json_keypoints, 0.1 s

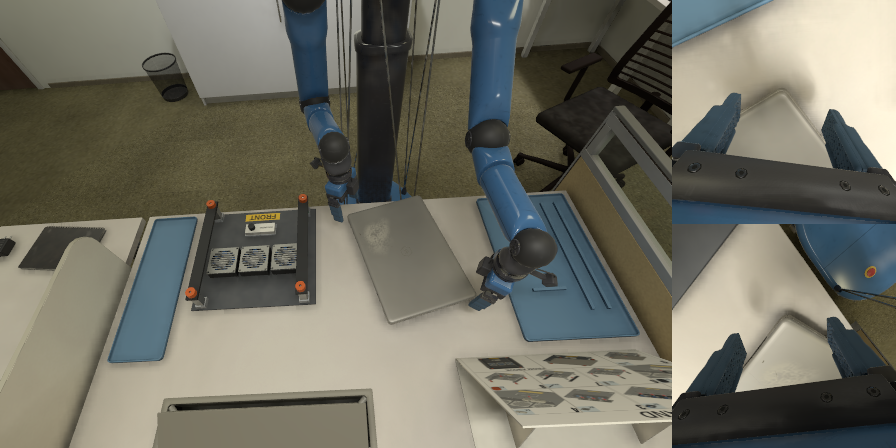R 322 -156 818, 6 10 -99, -85 53 0, 88. L 612 159 818, -7 -11 -99, 85 -53 0, 88. Base. Camera 918 -174 1598, -56 -2 -83, 6 100 -6
{"right": {"points": [314.2, -167.3, 937.1, 367.7, -183.9, 818.1, 276.1, -127.2, 817.7]}, "left": {"points": [620.3, 172.4, 936.9, 657.9, 130.9, 817.9, 566.2, 187.9, 817.9]}, "base": [0.0, 0.0, 0.000]}

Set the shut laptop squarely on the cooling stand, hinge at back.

{"right": {"points": [313.8, -167.4, 936.1, 367.4, -183.8, 817.1, 275.7, -127.3, 816.8]}, "left": {"points": [618.5, 171.1, 936.2, 657.0, 130.3, 817.2, 565.3, 187.1, 816.9]}, "base": [-0.1, 0.0, 0.000]}
